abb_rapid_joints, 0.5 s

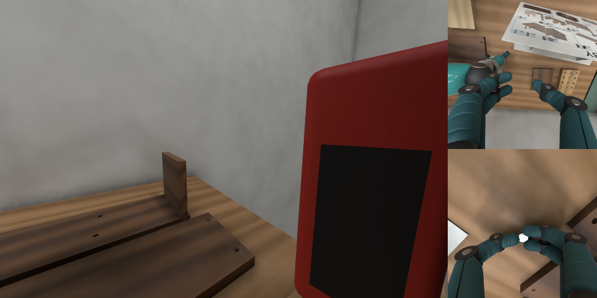R joints 136 0 -112 68 124 -58 130, 407 197 5, 0 -1 -100, 67 -74 1, 4, tips 0 -13 130, 12 8 131, -12 9 131. L joints 138 99 -77 116 -57 108 143, 376 309 323, 1 -1 -100, -1 100 -1, 31, tips 0 24 145, 12 -24 147, -12 -23 146. Torso joints 396. Base. Camera 174 -52 202, 82 -56 -14, -57 -83 0
T_ROB_R: MoveAbsJ [135.9,0.2,-112.2,67.9,123.6,-58.4,129.8], vmax, fine, tool0;
T_ROB_R: g_MoveTo 4.3;
T_ROB_R: Set_thumb [0.0,-12.7,129.9];
T_ROB_R: Set_index [11.5,8.5,131.4];
T_ROB_R: Set_middle [-11.5,8.8,130.9];
T_ROB_L: MoveAbsJ [138.2,98.9,-76.9,115.7,-57.4,108.3,142.9], vmax, fine, tool0;
T_ROB_L: g_MoveTo 30.7;
T_ROB_L: Set_thumb [0.0,24.1,145.0];
T_ROB_L: Set_index [11.5,-23.9,146.7];
T_ROB_L: Set_middle [-11.5,-23.3,146.3];
Set_torso [396.0];
Set_base [0.0,0.0,0.0];

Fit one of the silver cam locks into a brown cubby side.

T_ROB_R: MoveAbsJ [136.6,0.9,-111.5,68.4,123.8,-59.1,129.8], vmax, fine, tool0;
T_ROB_R: g_MoveTo 0.0;
T_ROB_R: Set_thumb [0.0,-10.5,127.6];
T_ROB_R: Set_index [11.5,5.7,129.2];
T_ROB_R: Set_middle [-11.5,7.6,129.4];
T_ROB_L: g_MoveTo 31.0;
T_ROB_L: Set_thumb [0.0,24.4,145.1];
T_ROB_L: Set_index [11.5,-24.0,146.7];
T_ROB_L: Set_middle [-11.5,-22.8,146.2];
Set_base [0.0,0.2,0.0];
